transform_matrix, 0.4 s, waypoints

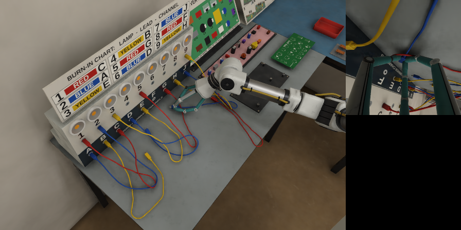R 650 -326 19, 54 40 -74, -60 80 0, 7, tips 0 -12 199, 4 7 197, -4 8 197. Base. Camera 266 264 957, 32 -48 -82, -82 -57 1
matrix: -0.589 -0.600 0.542 0.650 -0.445 0.800 0.402 -0.326 -0.675 -0.004 -0.738 0.019; gripper: 0.007; thumb: 0.000 -0.012 0.199; index: 0.004 0.007 0.197; middle: -0.004 0.008 0.197
base: 0.000 0.000 0.000

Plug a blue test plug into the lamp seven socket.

matrix: -0.710 -0.344 0.614 0.643 -0.257 0.939 0.228 -0.328 -0.655 0.004 -0.755 0.083; gripper: 0.010; thumb: 0.000 0.009 0.191; index: -0.011 -0.007 0.189; middle: 0.011 -0.006 0.188
